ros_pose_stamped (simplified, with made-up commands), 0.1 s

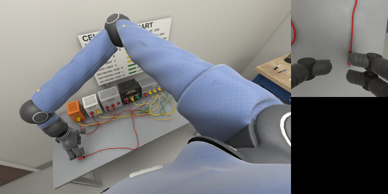R 481 212 94, -3 2 -100, -100 8 3, 22, tips 0 -23 159, 15 22 160, -15 22 160. Base. Head -26 52. Camera 125 -33 826, 56 -27 -79, -44 -90 0
pose: {position: {x: 0.4810, y: 0.2120, z: 0.0937}, orientation: {x: 0.677, y: -0.736, z: -0.015, w: 0.004}}
gripper: {position: 0.0222}
thumb: {thumb_x: 0.0000, thumb_y: -0.0231, thumb_z: 0.1588}
index: {index_x: 0.0152, index_y: 0.0215, index_z: 0.1603}
middle: {middle_x: -0.0152, middle_y: 0.0217, middle_z: 0.1598}
base: {forward: 0.0000, left: 0.0000, turn_left: 0.000}
head: {pan: -0.451, tilt: 0.899}

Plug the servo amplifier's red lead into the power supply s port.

pose: {position: {x: 0.4594, y: 0.2401, z: 0.0839}, orientation: {x: 0.717, y: -0.697, z: -0.008, w: 0.002}}
gripper: {position: 0.0224}
thumb: {thumb_x: 0.0000, thumb_y: -0.0235, thumb_z: 0.1587}
index: {index_x: 0.0152, index_y: 0.0213, index_z: 0.1603}
middle: {middle_x: -0.0152, middle_y: 0.0218, middle_z: 0.1598}
head: {pan: -0.452, tilt: 0.899}
